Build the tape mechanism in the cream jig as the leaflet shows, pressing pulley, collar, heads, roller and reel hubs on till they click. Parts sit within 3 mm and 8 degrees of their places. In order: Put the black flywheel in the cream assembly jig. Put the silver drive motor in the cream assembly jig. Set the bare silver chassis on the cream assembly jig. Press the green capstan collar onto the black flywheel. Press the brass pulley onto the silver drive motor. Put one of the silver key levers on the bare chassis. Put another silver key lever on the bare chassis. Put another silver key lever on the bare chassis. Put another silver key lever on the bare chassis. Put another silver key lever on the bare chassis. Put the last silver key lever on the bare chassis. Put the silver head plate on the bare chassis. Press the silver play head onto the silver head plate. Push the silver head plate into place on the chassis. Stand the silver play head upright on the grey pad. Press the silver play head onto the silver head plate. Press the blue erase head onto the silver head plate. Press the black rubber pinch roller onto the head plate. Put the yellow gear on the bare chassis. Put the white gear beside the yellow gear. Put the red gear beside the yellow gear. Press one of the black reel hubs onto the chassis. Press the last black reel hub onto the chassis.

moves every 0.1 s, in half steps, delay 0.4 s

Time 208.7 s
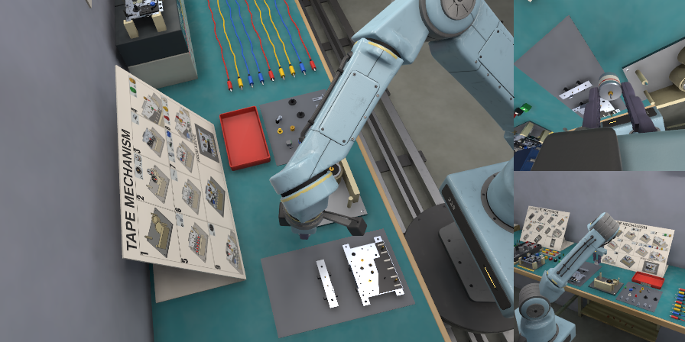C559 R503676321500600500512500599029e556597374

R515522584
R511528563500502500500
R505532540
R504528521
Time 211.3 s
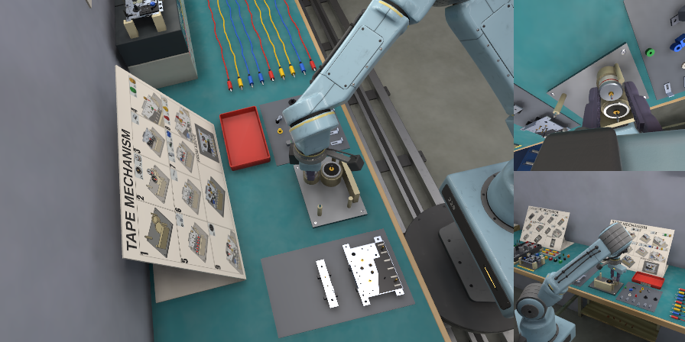C559 R510688357501600499516500599033e569600397

R517482444500536500476
R524492417500552500500e491466441
R529498402500564500500
R530502394502568500500
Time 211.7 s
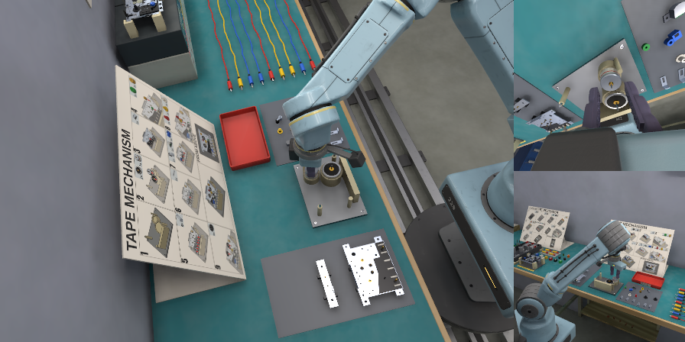C559 R510682355501600499519501598033e571597396

R530508396502568500500
R530512396500566500500
R532516396500568500500
R528518406500562500500
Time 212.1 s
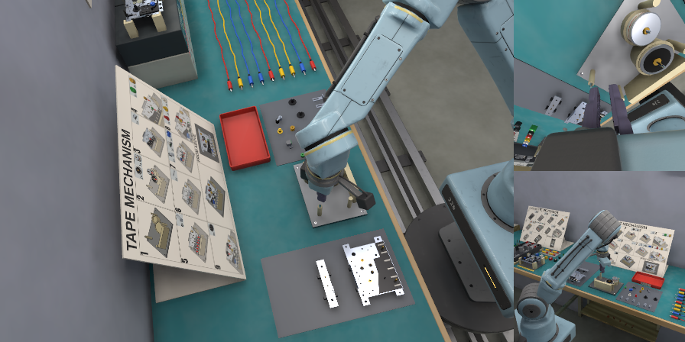C559 R515681337500600499557500582009e570590385

R523522419500554500500
R517524440500540500500e472514466
R511524461500526500500e469524490
R505518483498514500500e477520502
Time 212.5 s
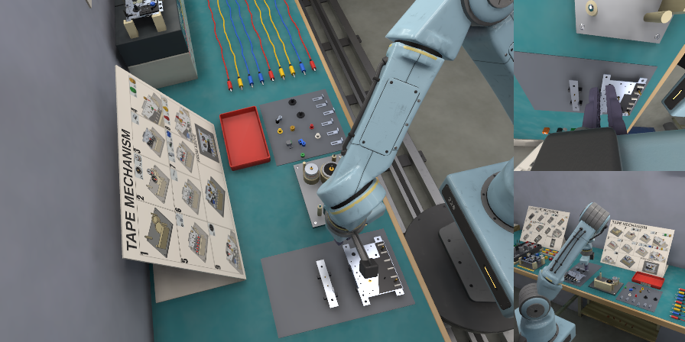C559 R521683314500600501589500545009e565587369

Re491510504
hold
hold
hold
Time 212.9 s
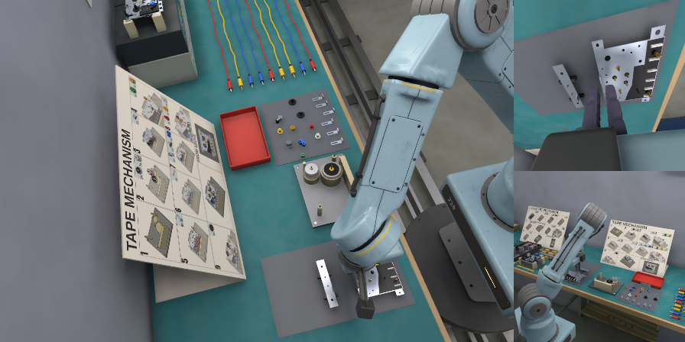C559 R525688303500600501598500520009e558589360

R500506502
R500510502
R500516500
R500518500
R502514500
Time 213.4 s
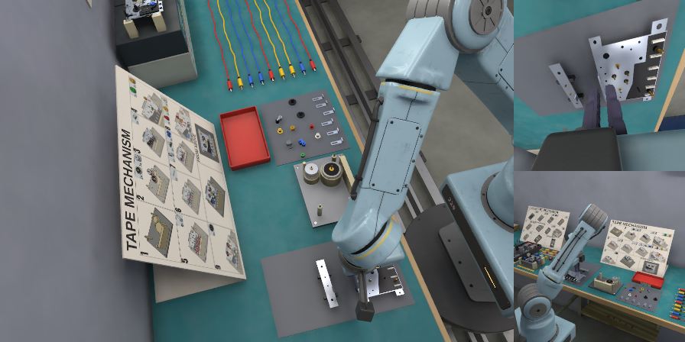C559 R525689302500600500598500519009e557591360

R504504501500500500491
R504500501
hold
hold
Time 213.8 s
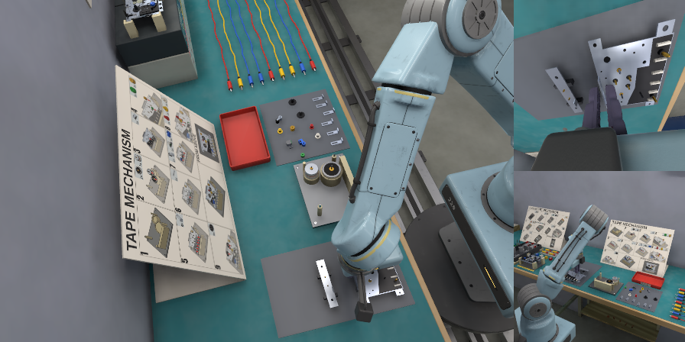C559 R525692302500600500598500519009e556592360

hold
hold
R500498500
R497482506
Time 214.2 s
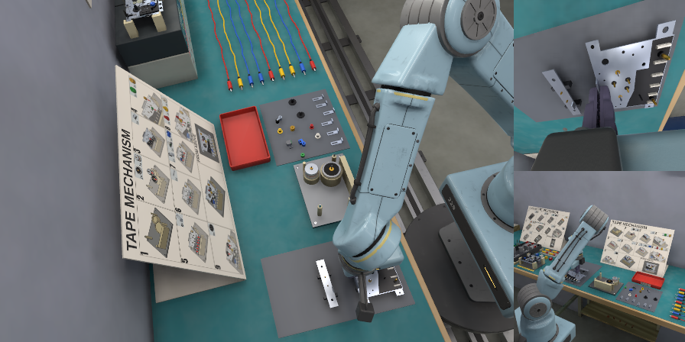C559 R525693303500600500598500519001e556592360

R493464517
R483452546
R472450574
R466456597
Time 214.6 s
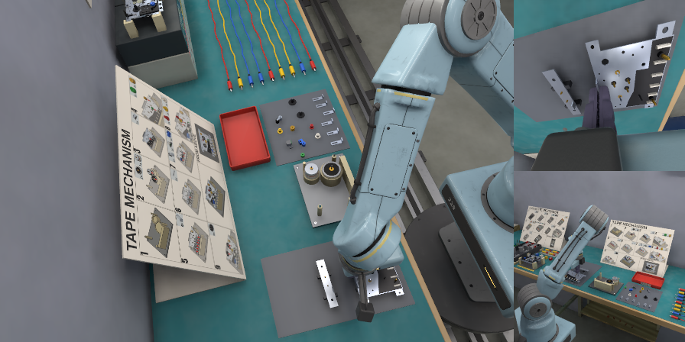C559 R525691303500600500598500519001e557591360

R461464609
R459476610
R457484610
R463492599
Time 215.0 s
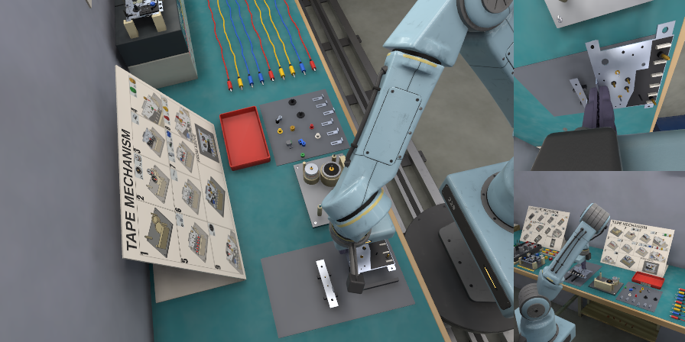C559 R521682315500600500598500519001e563588367

R470500582
R479508559
R487514536
R493510517
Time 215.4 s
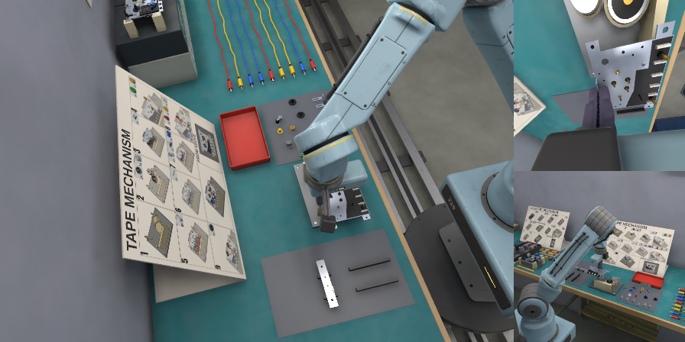C559 R512677338500600500598500519001e570588380

hold
hold
hold
R500502500
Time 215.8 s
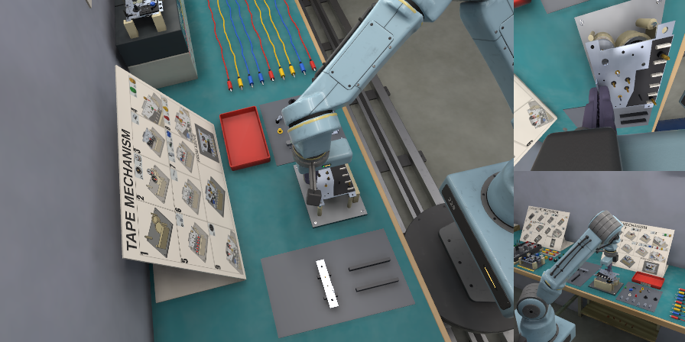C559 R508679350500600500598500519001e571590386

R500504500500498500500
R500508500
R500512498
hold
R500502500
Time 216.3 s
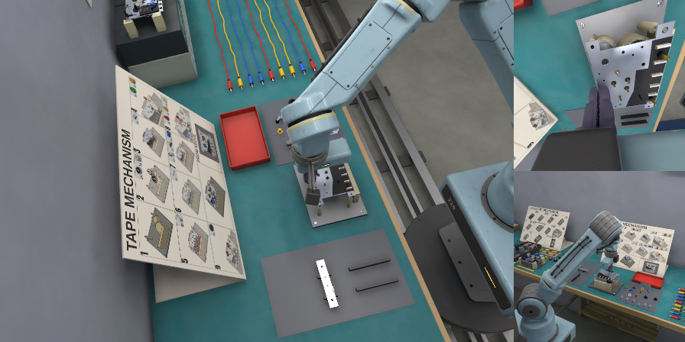C559 R508680350500600500598500520001e570591387

hold
R500500500
hold
R500506500
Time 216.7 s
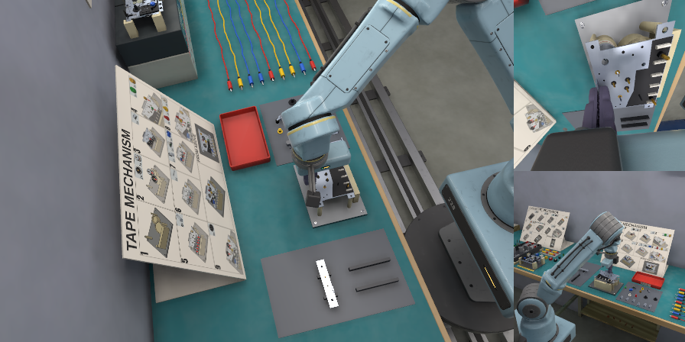C559 R508681350500600500598500520001e570592387

R500510500
R500512500
R502512500
R500508500
hold
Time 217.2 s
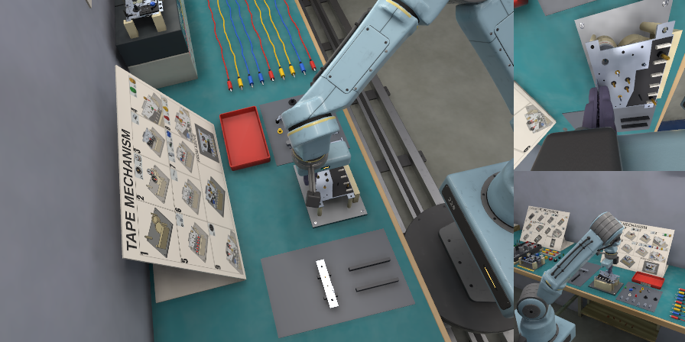C559 R508682350500600500598500520001e570592387

R500500500
hold
R500500500500500500514
hold
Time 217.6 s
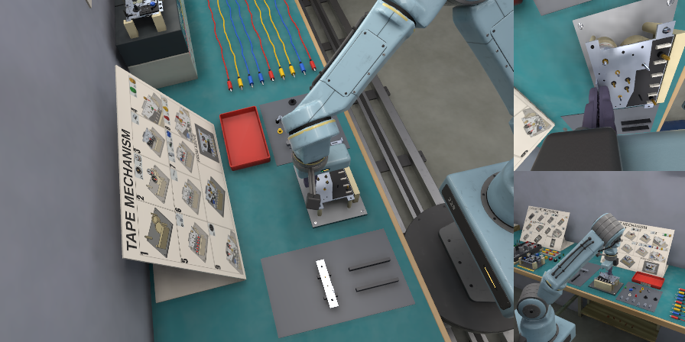C559 R508684350500600500598500520001e569593388

hold
R500498500500500500497
R504494501
R507482503
R499472506500496498500
R498476522500484498500
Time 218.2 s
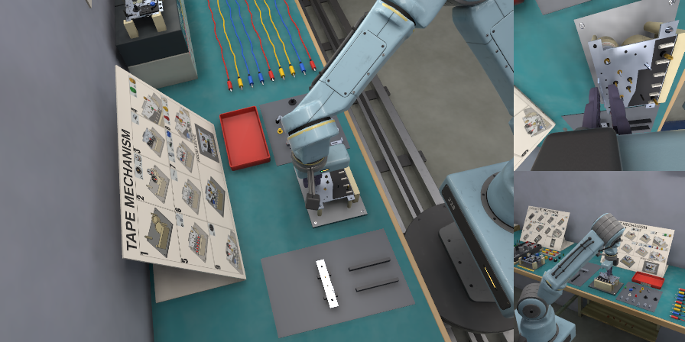C559 R507684350499600500598501520014e568593387

R495490540500468500511
R492504564500450500500
R492512578500438500500
R491520580500438500500
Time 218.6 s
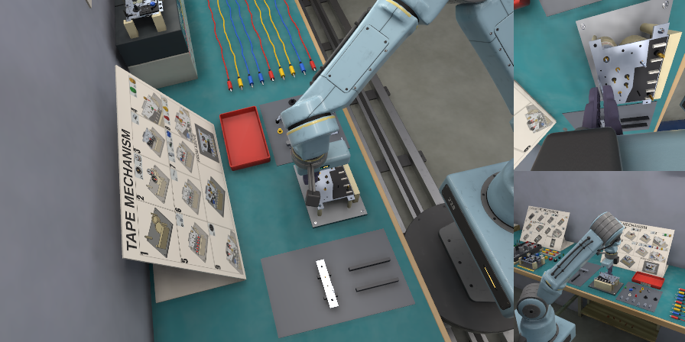C559 R508680351500600500597500523006e571592388

R491530572500444500500
R492542551500460500500
R496548532502476500500
R500542512502488502500
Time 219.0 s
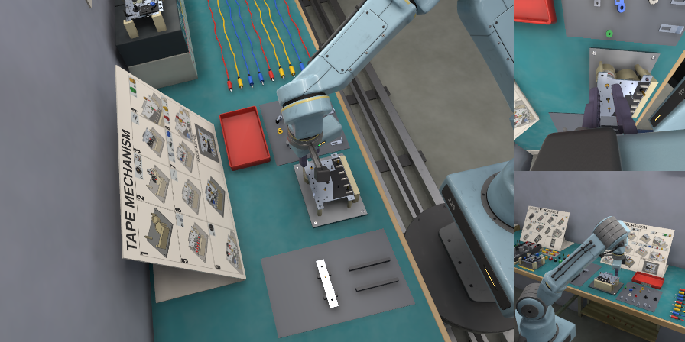C559 R506681366500600500582500558017e573596398

R500532502
R500516500
hold
hold
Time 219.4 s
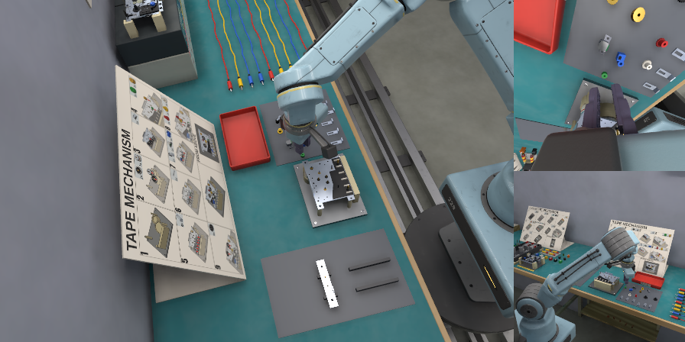C559 R505690375500600500563499577017e572603404

R500506500
R500514500500502498500
R500516500
R500512500
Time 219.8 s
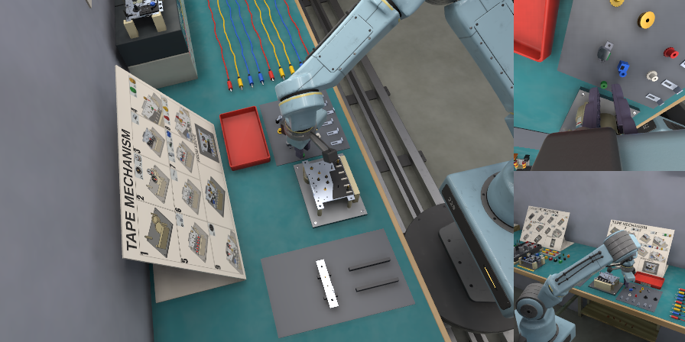C559 R505693375500600500563500578017e571604404

R502508502
R502504502500500500490
R502500502
hold
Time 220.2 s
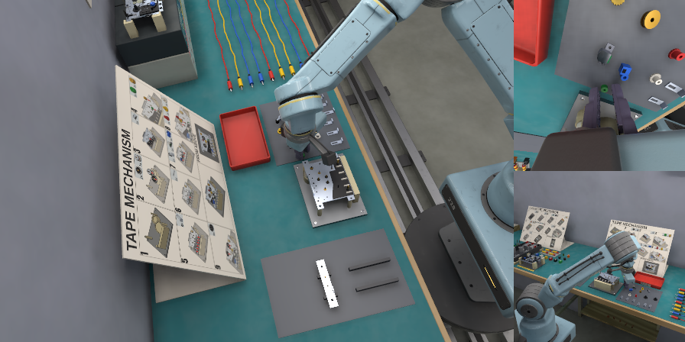C559 R505696375500600501564499577017e570605404

hold
hold
hold
R500496500
